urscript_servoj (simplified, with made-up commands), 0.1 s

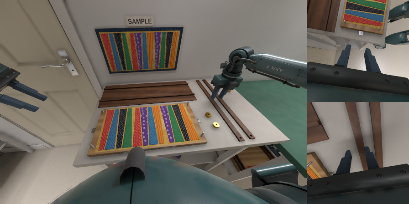R joints 94 69 -95 94 -88 89 -153, 461 -400 56, 0 1 -100, -4 -100 -1, 33. L joints 134 81 -121 105 -52 85 110, 390 324 184, 4 -53 -84, -100 5 -8, 35. Torso joints 336. Base. Head -8 45. Camera 110 -11 416, 70 -10 -71, -14 -99 0
right: servoj([1.6458, 1.1963, -1.6595, 1.6359, -1.5370, 1.5503, -2.6637])
right: rq_move(178)
left: servoj([2.3445, 1.4149, -2.1073, 1.8329, -0.9048, 1.4921, 1.9285])
left: rq_move(174)
set_torso([0.336])
set_base([0.000, 0.000, 0.0000])
set_head([-0.1403, 0.7840])

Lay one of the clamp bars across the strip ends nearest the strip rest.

right: servoj([1.6409, 1.1884, -1.6609, 1.6028, -1.5452, 1.5432, -2.6909])
left: servoj([2.3539, 1.4517, -2.0966, 1.7845, -0.8685, 1.5472, 2.0067])
set_base([0.000, 0.000, 0.0001])
